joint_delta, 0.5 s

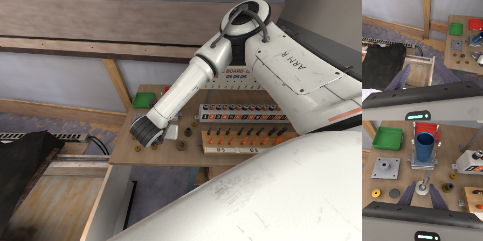R joints 104 11 -123 115 -116 84 142, 455 -119 38, 49 -33 -81, -55 -84 0, 47. L joints 104 71 -64 118 -86 98 38, 450 310 325, 49 -9 -87, -17 -99 1, 85. Torso joints 344. Base. Head -26 50. Camera 139 -34 489, 57 -29 -77, -45 -90 0

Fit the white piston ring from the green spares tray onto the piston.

R489498493496488494506490 L500499500499500500500500 B500500500
